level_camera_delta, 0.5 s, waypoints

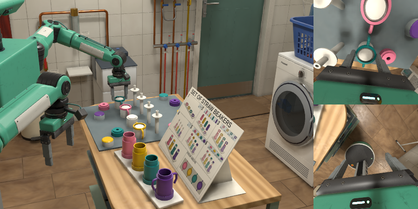R -277 604 989, 0 100 0, -30 0 -95, 110. L -183 808 1870, 1 100 0, -93 0 -36, 59. Base. Camera 873, 1 41 91, 100 -2 0

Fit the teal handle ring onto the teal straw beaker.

R500500500 L500461500500500500490
